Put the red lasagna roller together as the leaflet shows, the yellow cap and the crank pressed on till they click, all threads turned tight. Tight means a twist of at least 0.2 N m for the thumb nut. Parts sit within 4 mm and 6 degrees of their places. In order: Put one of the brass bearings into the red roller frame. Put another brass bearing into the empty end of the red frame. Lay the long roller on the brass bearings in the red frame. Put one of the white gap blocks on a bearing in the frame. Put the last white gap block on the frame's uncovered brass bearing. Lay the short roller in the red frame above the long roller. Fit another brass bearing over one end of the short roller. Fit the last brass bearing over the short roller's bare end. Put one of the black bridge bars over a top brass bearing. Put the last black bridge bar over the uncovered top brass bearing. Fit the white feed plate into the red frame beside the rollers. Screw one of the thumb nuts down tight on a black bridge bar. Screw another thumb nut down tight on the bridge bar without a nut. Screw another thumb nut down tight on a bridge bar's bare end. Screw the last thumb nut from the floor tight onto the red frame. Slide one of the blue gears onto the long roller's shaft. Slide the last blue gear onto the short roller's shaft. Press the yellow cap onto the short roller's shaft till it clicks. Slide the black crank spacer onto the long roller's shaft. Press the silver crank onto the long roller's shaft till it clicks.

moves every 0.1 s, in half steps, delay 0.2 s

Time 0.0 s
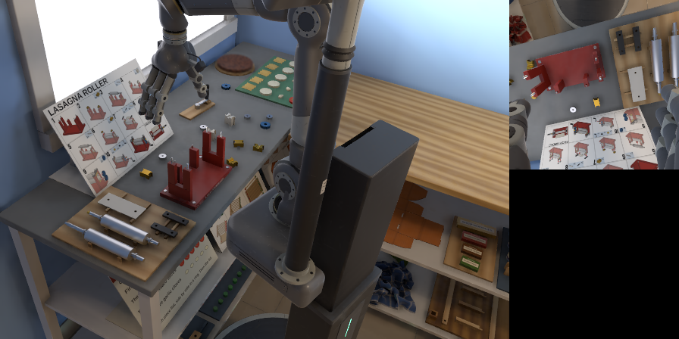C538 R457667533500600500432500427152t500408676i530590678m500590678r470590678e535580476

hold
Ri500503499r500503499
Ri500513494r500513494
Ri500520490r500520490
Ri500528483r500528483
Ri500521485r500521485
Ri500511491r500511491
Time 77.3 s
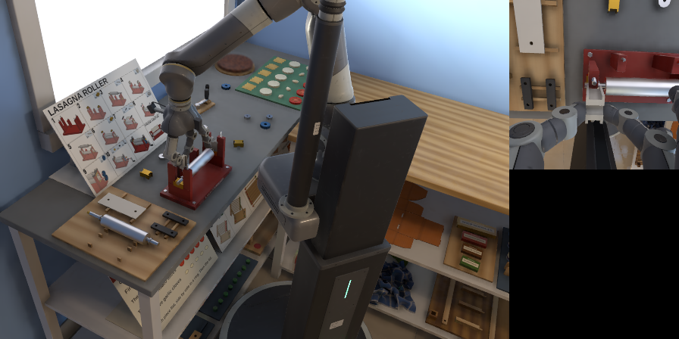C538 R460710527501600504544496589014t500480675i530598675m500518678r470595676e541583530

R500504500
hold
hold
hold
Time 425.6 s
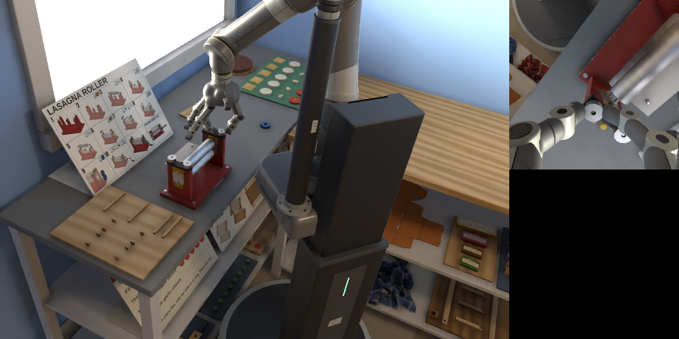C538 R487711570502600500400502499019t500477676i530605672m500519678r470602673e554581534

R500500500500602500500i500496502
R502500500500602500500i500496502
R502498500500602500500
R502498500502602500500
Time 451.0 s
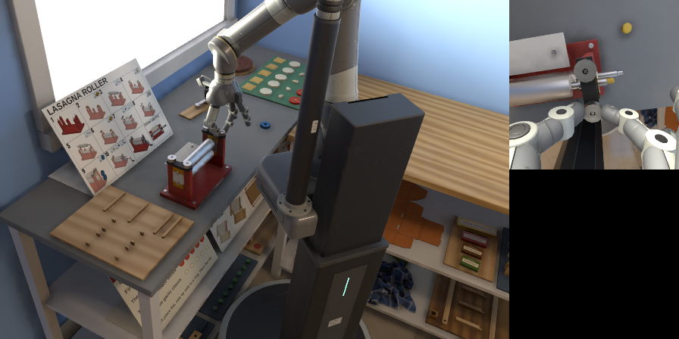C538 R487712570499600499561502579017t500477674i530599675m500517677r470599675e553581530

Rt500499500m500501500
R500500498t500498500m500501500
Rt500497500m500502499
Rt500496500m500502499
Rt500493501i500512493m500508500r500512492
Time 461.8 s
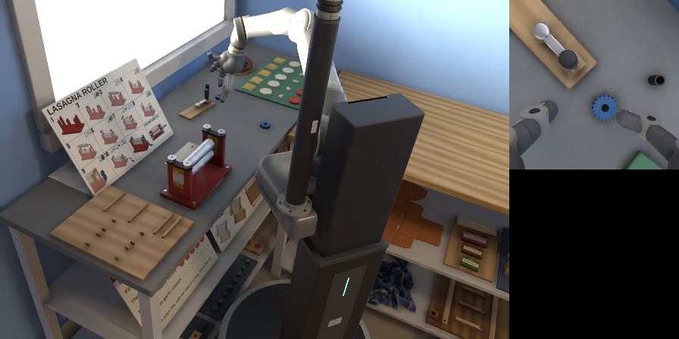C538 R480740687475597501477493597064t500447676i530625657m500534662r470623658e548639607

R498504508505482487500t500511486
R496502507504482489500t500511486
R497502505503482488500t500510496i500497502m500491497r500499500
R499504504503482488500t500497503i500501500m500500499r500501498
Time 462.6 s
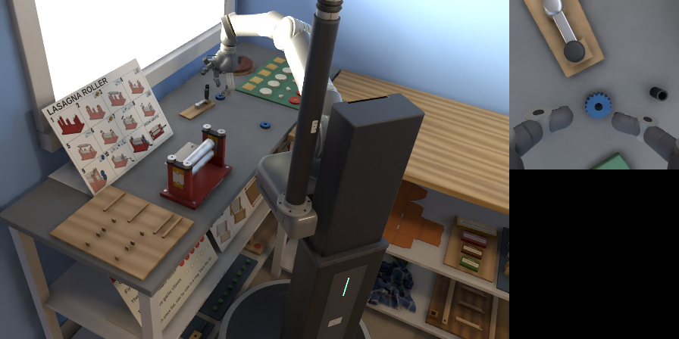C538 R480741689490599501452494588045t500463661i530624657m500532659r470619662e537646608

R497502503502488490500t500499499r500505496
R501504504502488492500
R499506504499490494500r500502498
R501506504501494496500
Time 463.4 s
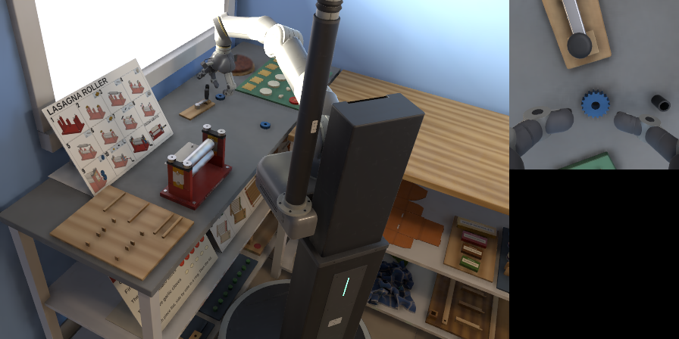C538 R480743691498600501440498580044t500465658i530623658m500533660r470625657e531652608

R500508502500498500500
R502506502
hold
hold
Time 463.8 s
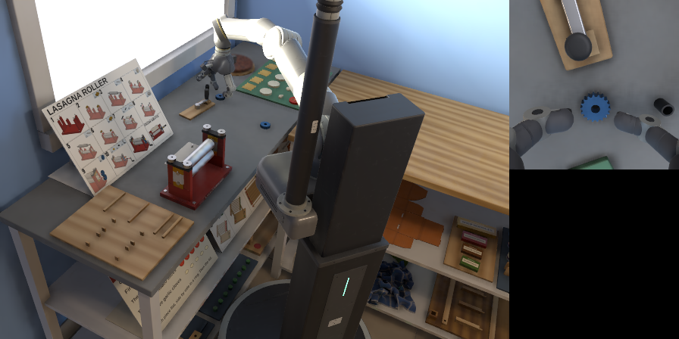C538 R480745691499600501439498579044t500465658i530623658m500533660r470625657e531654608

hold
R500514502
R499530504
R499532504500498500500
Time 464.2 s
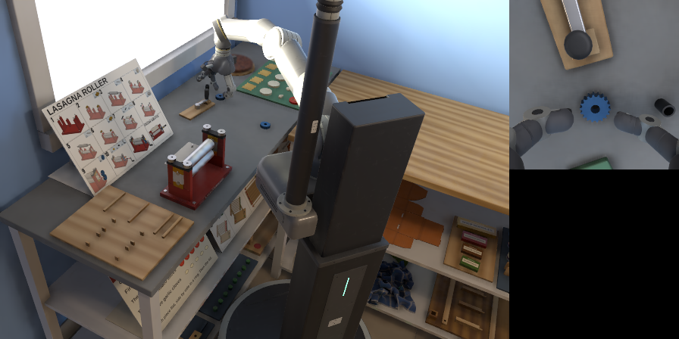C538 R480747691499600501439498579044t500465658i530623658m500533660r470625657e531655608

R500524502
R500512500
hold
R500502500
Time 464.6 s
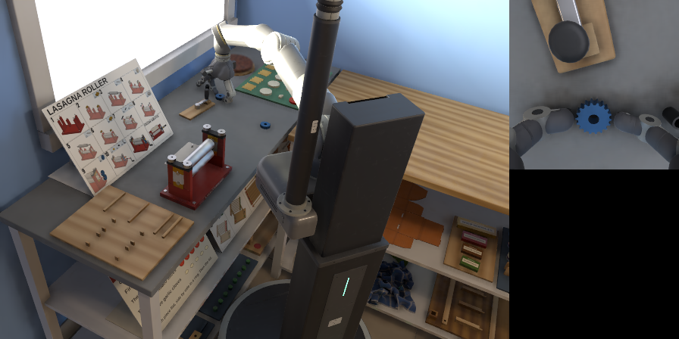C538 R480752692499600501438498579044t500465658i530623658m500533660r470625657e530658609

hold
Rt500506500m500496500
Rt500507500m500495500
R498502500m500495500
Rt500501500m500499499
Rt500501499i500499501m500496498r500496504
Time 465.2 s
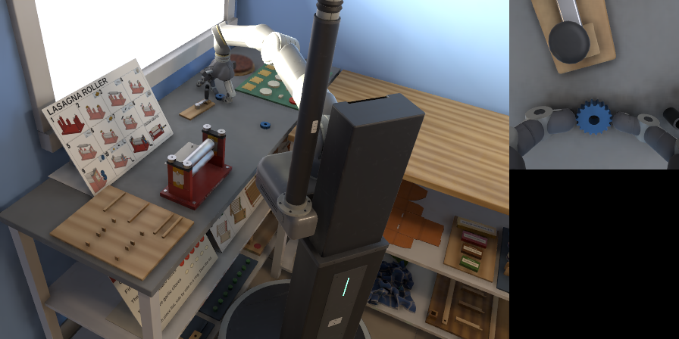C538 R480752691499600501438498579036t500469658i530623658m500529660r470625657e530658609

Rt500502499i500494505m500495498r500493506
Ri500491508r500493506
Rt500503500i500491507m500496499r500492506
R500500500i500492506m500496499r500492506
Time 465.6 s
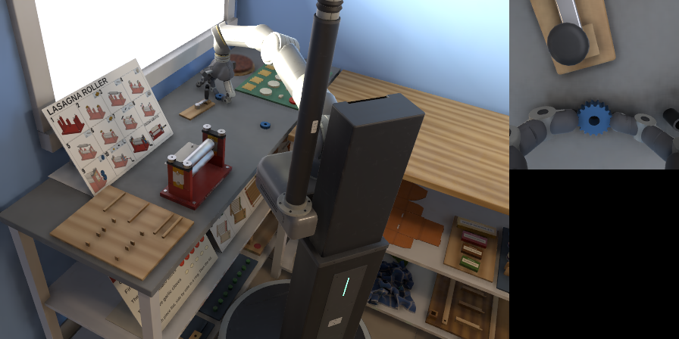C538 R479752691499600501438498579032t500471657i530619662m500526659r470619662e530658609

Ri500492505r500492506
Rt500504499i500494504m500495499r500492505
Rr500492505
Rr500492505
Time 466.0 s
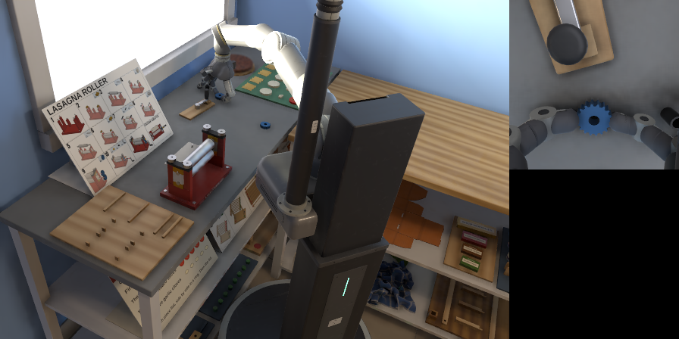C538 R479751692498600502438497579032t500471658i530611668m500526659r470612667e530657609

Rm500494498r500492505
R501504494
R501490494r500492505
R503472495r500492505
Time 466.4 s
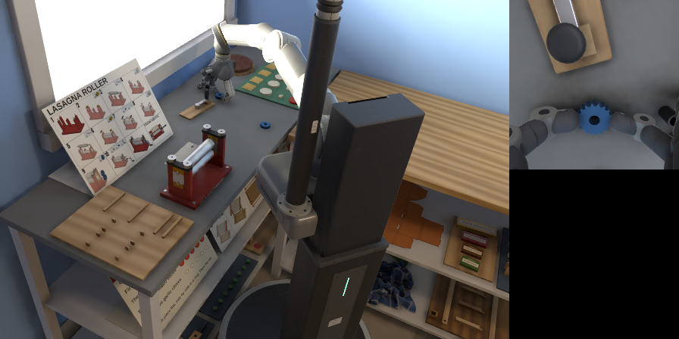C538 R479751692497600503439496579031t500472658i530608670m500526660r470607670e531656609

R502458490494500499500
R501448484491498502500
R506440464482494508500
R510430445472490516500
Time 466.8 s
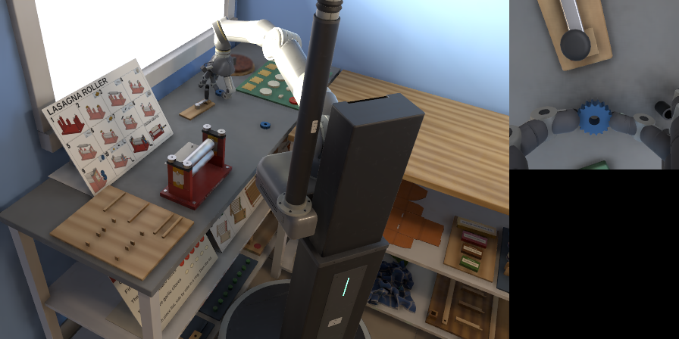C538 R479743690497600499438499578031t500472658i530604673m500526660r470600675e531652608

R513422429463488521500
R512416423459488522500e544480503
R511418419458488524500
R513424413456486523500
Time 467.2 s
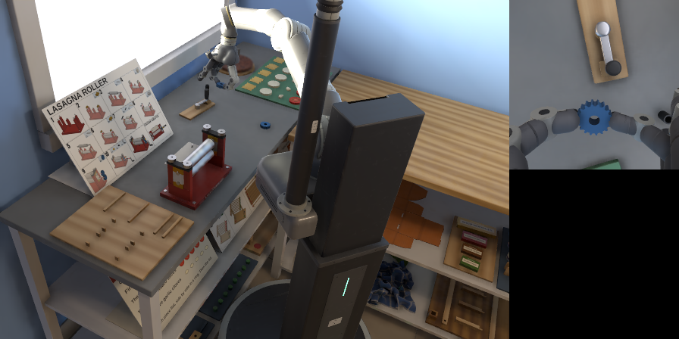C538 R481728677486597478432507573031t500472658i530604673m500526660r470599675e540644608

R513444401456486525500
R513470390455488527500
R517490383457490530500
R517500381459490530500
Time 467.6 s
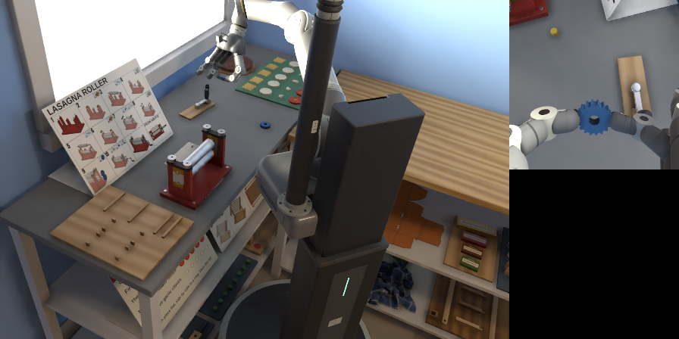C538 R484713653471579445422514561031t500472658i530604673m500526660r470599675e552637607

R515508381459490530500
R513516382459492530500
R514536386458494532500e566546516
R515554391460494532500e560570523
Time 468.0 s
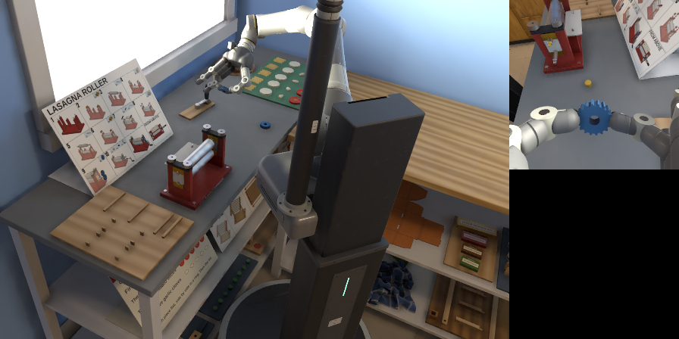C538 R486713629462555426416513553031t500472658i530604673m500526660r470599675e567636607

R514566397462496533500e556588524
R511570400462496533500e544602524
R508562408467496530500e531600519
R501552420473498523500e520588512
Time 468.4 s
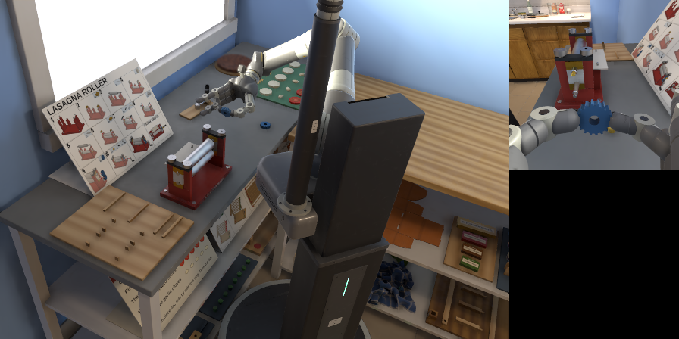C538 R490726603455517412411504546031t500472658i530604673m500526660r470599675e579654612

R493530437485500511500e513550505
R489512455495500503500e504512501
R493502476
hold
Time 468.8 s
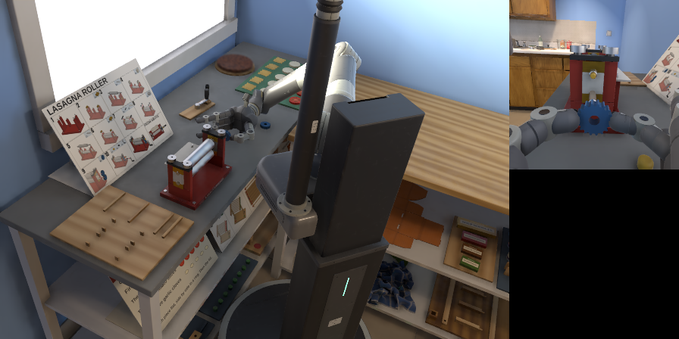C538 R488733589455500411411500545031t500472658i530604673m500526660r470599675e582666614

hold
hold
R498500500500498500500
R497502497498496500500
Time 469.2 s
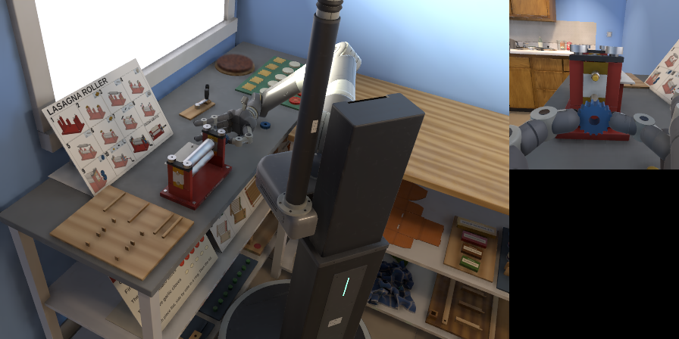C538 R488733588455500411411500545031t500472658i530604673m500526660r470599675e582666614

R495502493
R496500491
R496498489
R496500491
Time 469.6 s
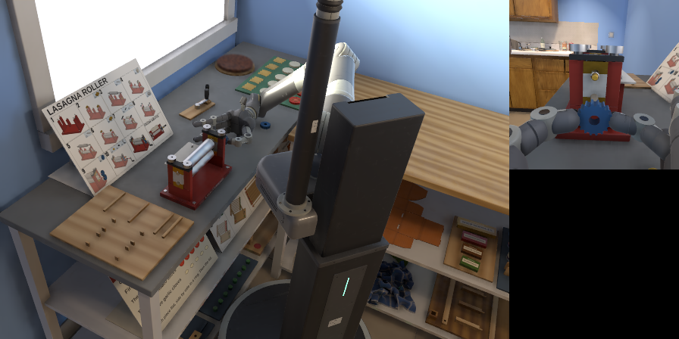C538 R487734586457499410410501543031t500472658i530604673m500526660r470599675e580666614

R496500491
R496500491
R496500491
R496500491
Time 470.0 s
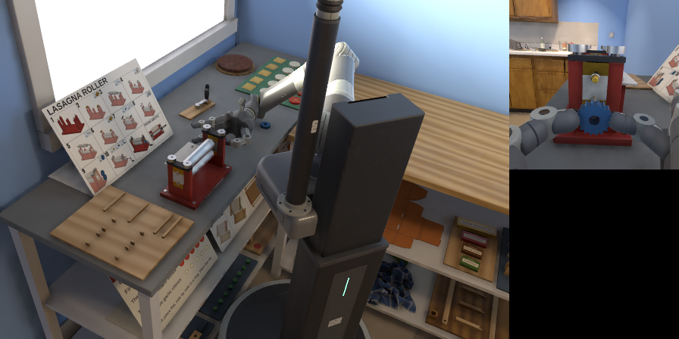C538 R486734585457499410410501543031t500472658i530604673m500526660r470599675e580666614

hold
hold
hold
R493500486
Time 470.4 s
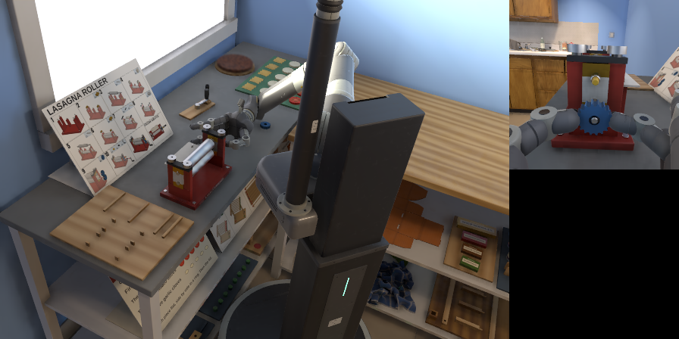C538 R486734583457499410410501543031t500472658i530604673m500526660r470599675e580666614

R485500472
R484498468
R485498472
R491500484
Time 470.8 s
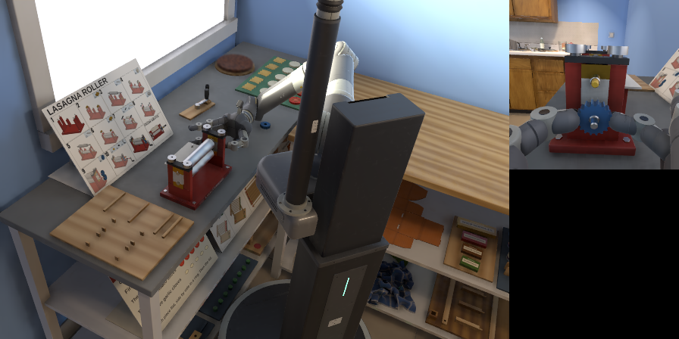C538 R484734579457499410410501543031t500472658i530604673m500526660r470599675e579665614

hold
hold
Rt500503499i500504497m500496499r500501499
Rt500501500i500502499m500499500r500500499
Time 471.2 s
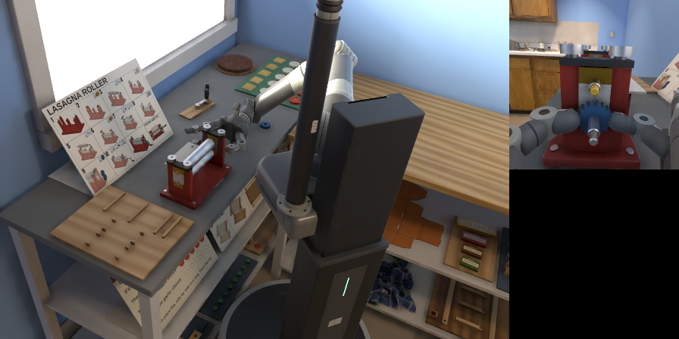C538 R482734576457499410410501543031t500472658i530604673m500526660r470599675e578665614

Rt500499500i500501500m500501500r500500501
Rt500498500m500502500
Rt500496500m500503500r500499501
Rt500495500i500499500m500504499r500501499
Rt500495500i500510493m500504500r500516490
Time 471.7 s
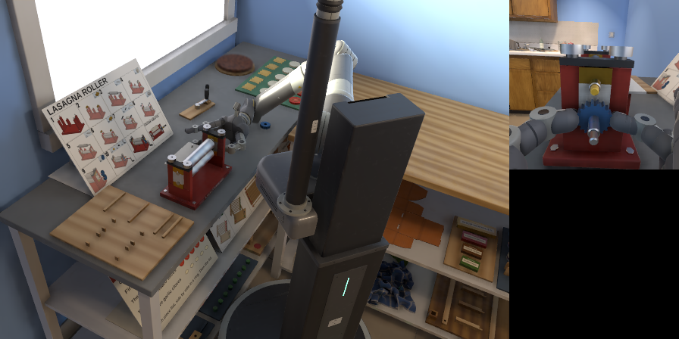C538 R482734576457499410410501543036t500470658i530604673m500529660r470599676e578665614

Ri500514490r500517489
Ri500515490r500523484
Ri500512490m500501500
Ri500508493
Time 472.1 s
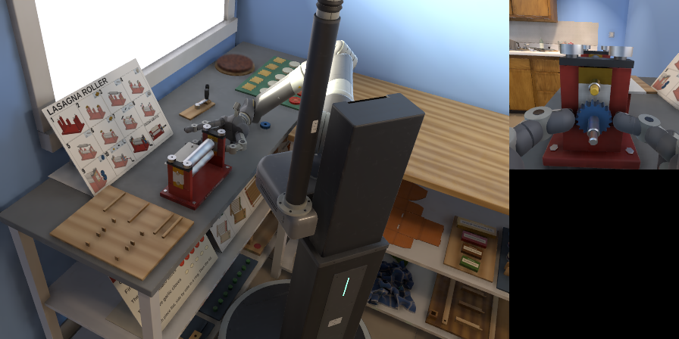C538 R482734576457499410410501543043t500465658i530613666m500532660r470609669e578665614

Ri500506495r500508493
Rr500505496
Rr500504496
R503500503r500502498
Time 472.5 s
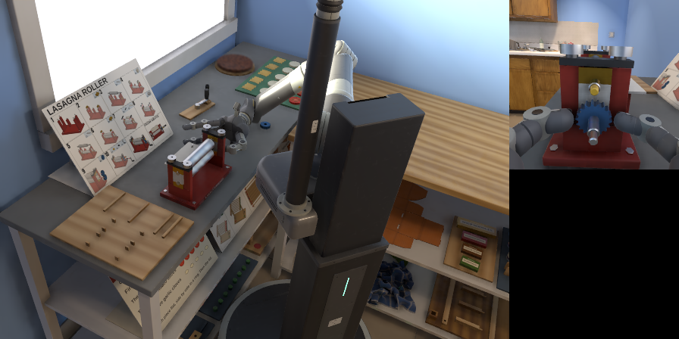C538 R482734576457499410410501543045t500465658i530625657m500533660r470623659e578665614

R510500519r500501499
R519500537
R529500555
R536502569504500501500
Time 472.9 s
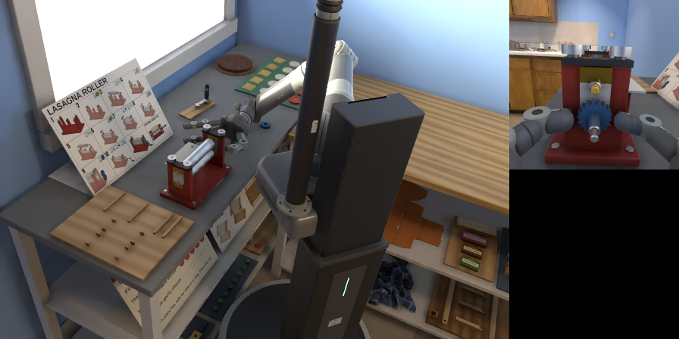C538 R484734579457499410410501543045t500465658i530625657m500533660r470625657e579665614

R540502570520496504500
R541502566538494506500
R546502569562490507500
R555504577580488509500
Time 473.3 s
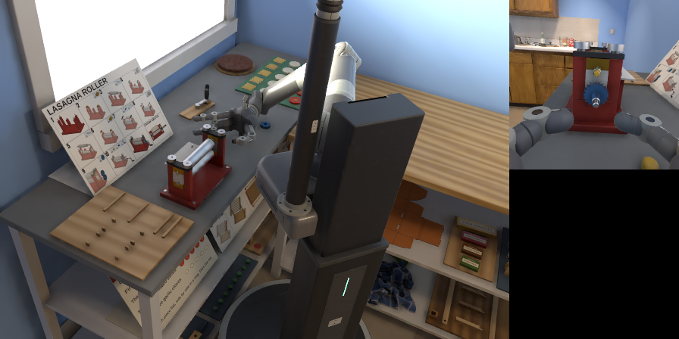C538 R492734594458508410409495542045t500465658i530625657m500533660r470625657e583662613

R560506580586482508500
R562508581589474507500
R560508582588468500500
R559508580587462496500
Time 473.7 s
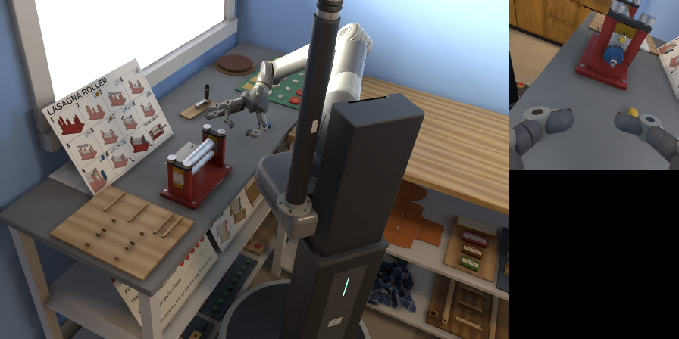C538 R506737614467562429407466514045t500465658i530625657m500533660r470625657e587639605

R559508578582456489500
R557510576576454481500
R549512566565458481500
R538514553554466485500e481452463
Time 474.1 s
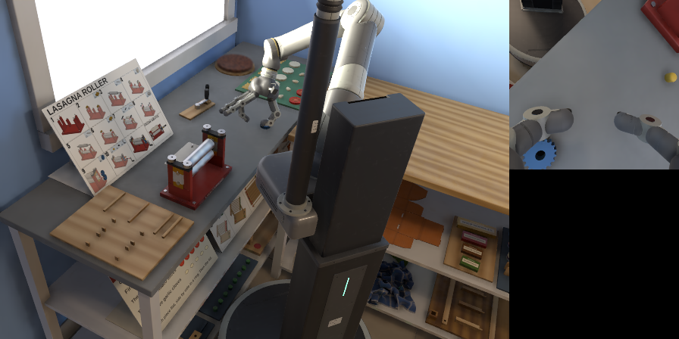C538 R520740633488595472409479465045t500465658i530625657m500533660r470625657e585618594

R526520532535480491500
R513526515517492496500
R503520505
R500508500
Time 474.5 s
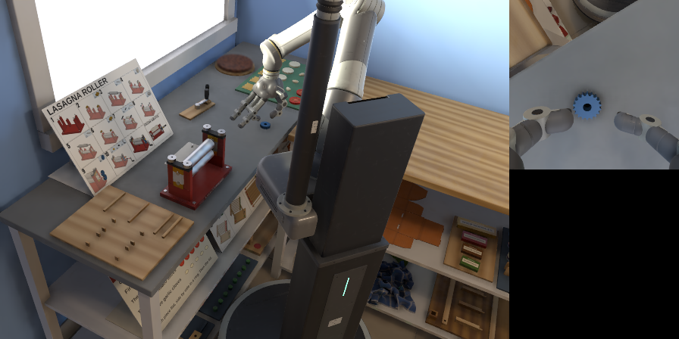C538 R526744641498600497415497447045t500465658i530625657m500533660r470625657e582613589

hold
hold
R500516500
R500530502
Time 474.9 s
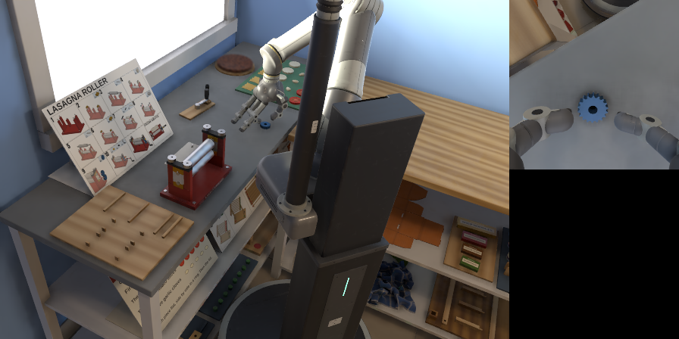C538 R526745642498600499416498447045t500465658i530625657m500533660r470625657e582613590

R500532502
R500524500
R500512500
R500502500
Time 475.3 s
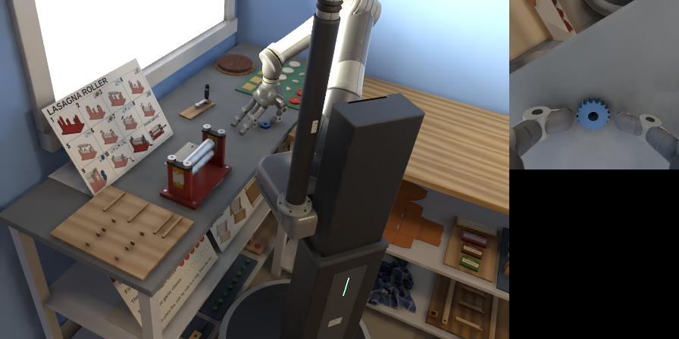C538 R526751642498600499415498447045t500465658i530625657m500533660r470625657e581616593

hold
hold
Rt500506500m500495500
hold
Rt500506500m500495500
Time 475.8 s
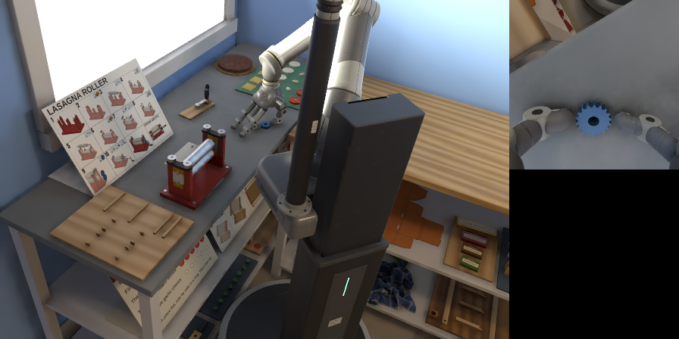C538 R527752642498600499415498447040t500467658i530625657m500531660r470625657e581616593

Rt500501500m500499500
Rt500501500i500498502m500496499r500496503
Rt500502499i500493506m500495498r500493506
Ri500491507r500493506
Rt500504499i500492507m500495498r500492506
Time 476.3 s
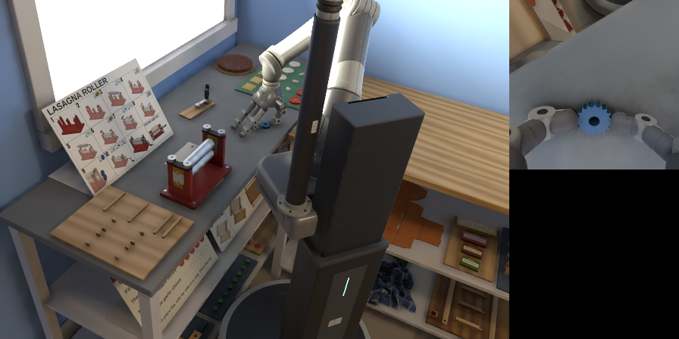C538 R526752642498600499415498447034t500470657i530624658m500527660r470622659e581616593

Ri500492506r500492506
Ri500492506r500492506
Ri500492506r500492505
R502492500i500492505m500495499r500492505
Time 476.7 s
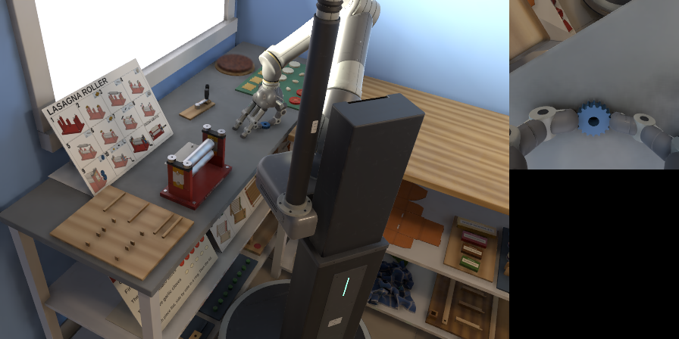C538 R526752642498600499416498447032t500471657i530615665m500527659r470615665e581616593

R500476498r500492505
R492468488492506500500t500504499i500496503r500492505
R478468471474518505500i500494504r500492505
R463470451455530511500i500495503m500494498r500492504
